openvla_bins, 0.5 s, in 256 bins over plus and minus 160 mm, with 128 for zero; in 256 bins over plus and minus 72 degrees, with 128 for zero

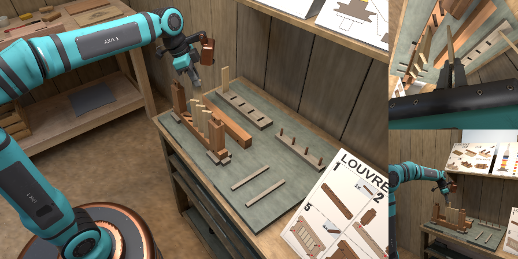R 11 -163 953, 43 68 60, 14 -70 70, 7. Base. Camera 771, -9 -71 -70

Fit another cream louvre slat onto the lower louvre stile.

115 139 121 129 134 135 0 128 128 128
